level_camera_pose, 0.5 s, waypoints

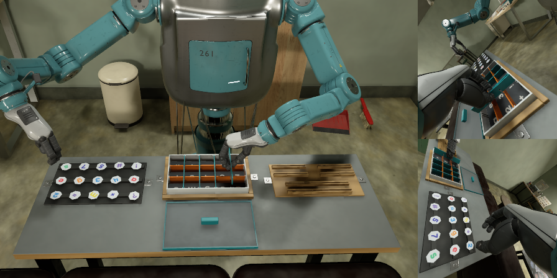R -398 647 677, 0 100 0, 73 0 -69, 33, tips 15 23 125, 24 70 125, 7 70 125. L 74 729 730, -19 98 -5, 98 19 -2, 0, tips 17 -44 122, 22 -56 124, 5 -55 126. Base. Camera 784, 1 66 75, 100 -1 0
R401662419500600500573500431033t500500500i500500500m500500500 L519682433481598495598519498000t500500500i500500500m500500500 B500500500

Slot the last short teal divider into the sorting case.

Ri500499500 L519685433481598494598519498000t501483492i499510496m500508496
